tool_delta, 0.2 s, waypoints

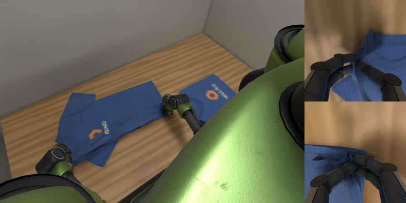R 114 931 563, -3 100 5, 53 6 -84, 0, tips 0 -6 142, 12 5 144, -12 5 144. L -382 887 240, 0 100 0, -38 0 93, 0, tips 0 7 142, 12 -9 145, -12 -8 144. Base. Camera 1769, 2 82 57, 100 -3 0

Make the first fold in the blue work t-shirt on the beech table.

R500501484500500499500t500522486i500482490m500482490 L500500500t500478487i500520491m500516492 B500500500
